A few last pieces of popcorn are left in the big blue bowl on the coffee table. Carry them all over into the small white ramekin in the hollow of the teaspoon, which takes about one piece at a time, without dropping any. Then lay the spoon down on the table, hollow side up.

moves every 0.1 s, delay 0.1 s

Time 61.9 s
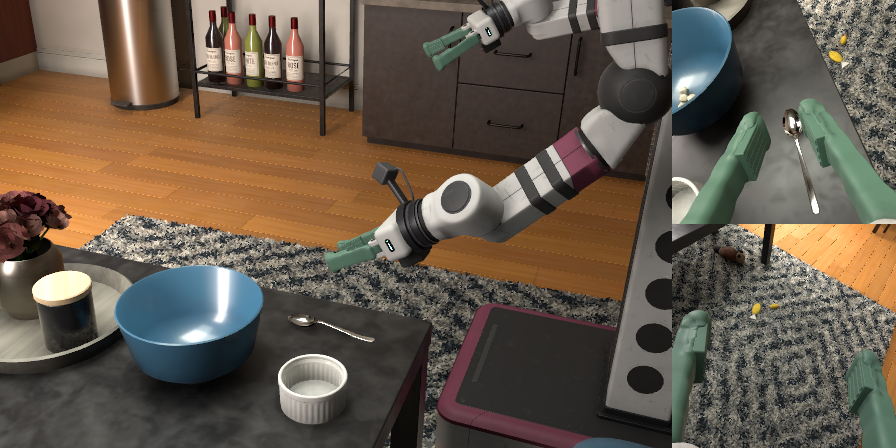C527 R545598625414550494495503600100e647561606 L499634491425555536543500590024e588570471

R500522501e504516506 Le511513484
R501522501e504515506 Le509512483
R501522501e504515506 Le508511481
R501521501e504514507 L500504499e506510480
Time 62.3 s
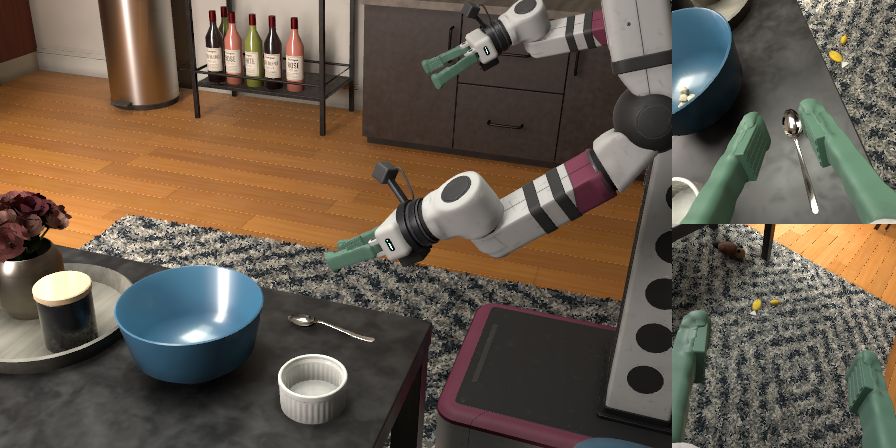C527 R545607625414550494495503600100e646570606 L499634491425555536543500590024e592577466

R500518501e504512507 Le504508481
R500516501e504510507 Le503506481
R501514501e504507506 Le502504483
R501511500e504504506 L501505499e501502486
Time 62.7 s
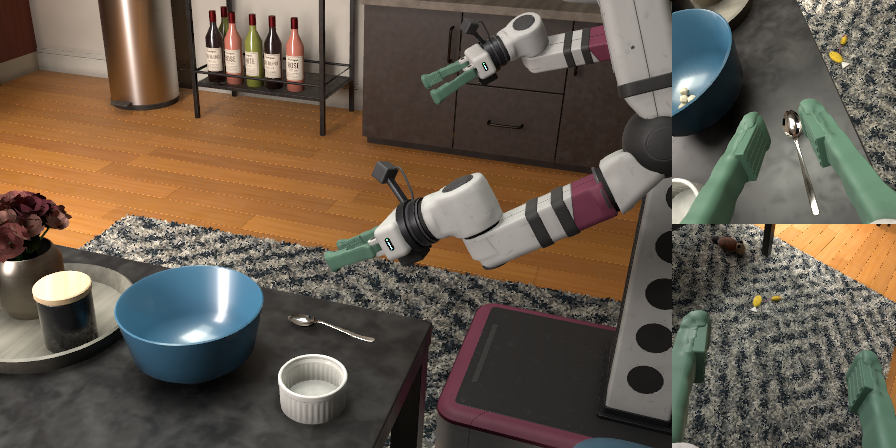C527 R545614625414550494495503600100e647578606 L499634491425555536543500590024e593582460

R501508501e504501506 Le501500489
hold
hold
hold
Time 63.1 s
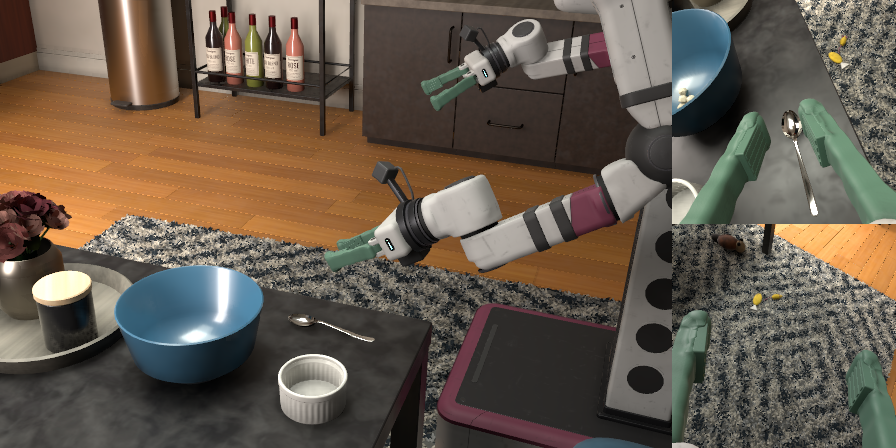C527 R545617625414550494495503600100e647580606 L499634491425555536543500590024e593583458

R500503500
hold
hold
R501504501
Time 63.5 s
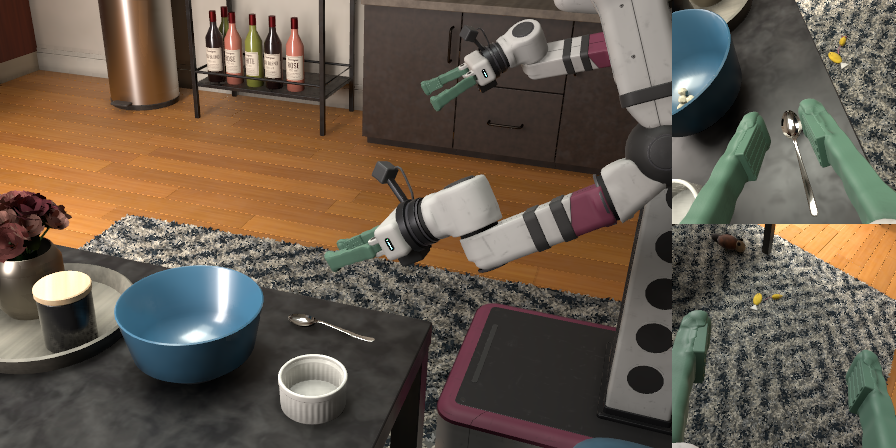C527 R545617624414550494495503600100e647580606 L499634491425555537543500590024e593583458

R501506501e504499507 Le501498490
R500507501e504501507
R500509501e504503507 L501504497e500499484
R501511501e504504507 Le499499482
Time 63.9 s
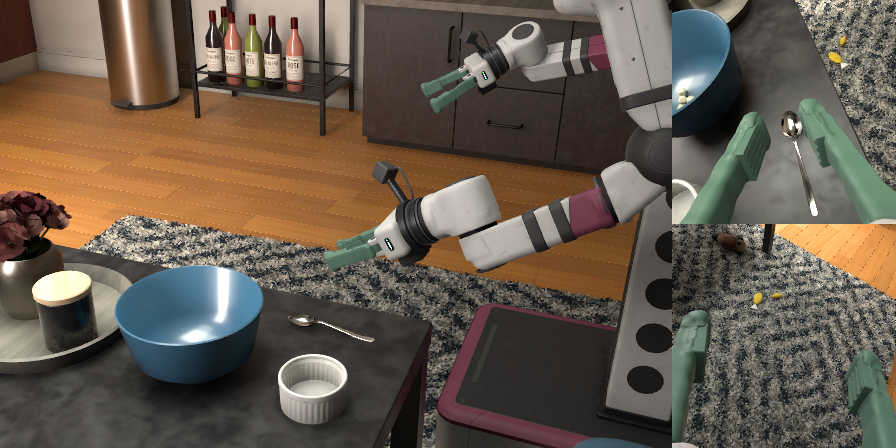C527 R545618624414550494495503600100e647582606 L499634492425555536543500590024e593584457

R501513501e504506507 Le497500479
R501514501e504507507 Le496500477
R500514501e504508507 Le494499475
R500515501e504508507 Le492498474
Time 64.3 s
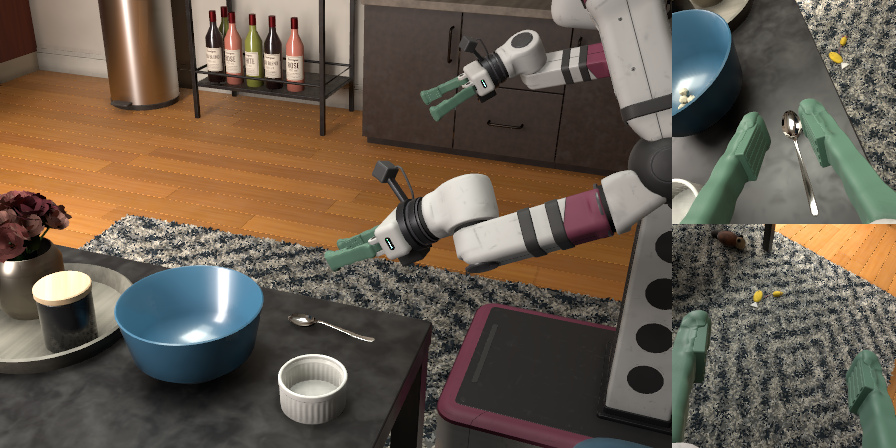C527 R545623624414550494495503600100e647586606 L499634491424555536543500590024e592586451

R501516501e504509507 Le491497473
R501516501e504509506 Le490497474
R501515501e504509507 Le490497477
R500515501e504508507 L500506498e490497479
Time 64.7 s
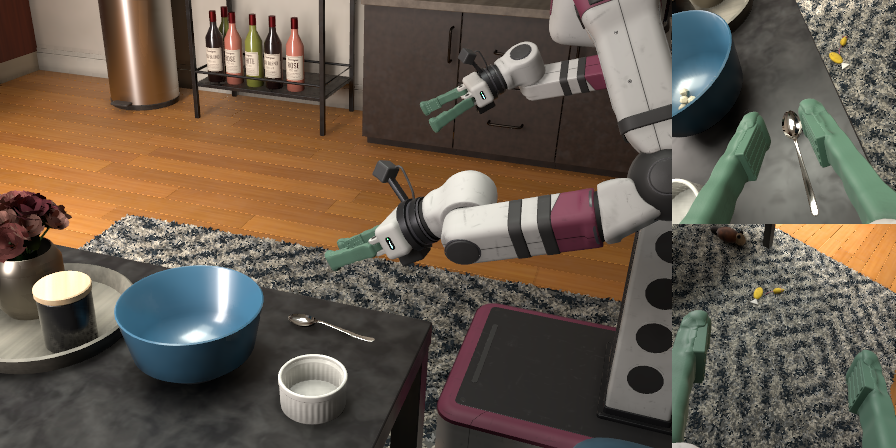C527 R545629625414550494495503600100e647592606 L499634491424554536543500590024e589587443

R500514501e504507507 Le490497482
R501513501e504506506 Le491497484
R501511501e504505506 Le491497486
R501510501e504503506 L500505500e492497488
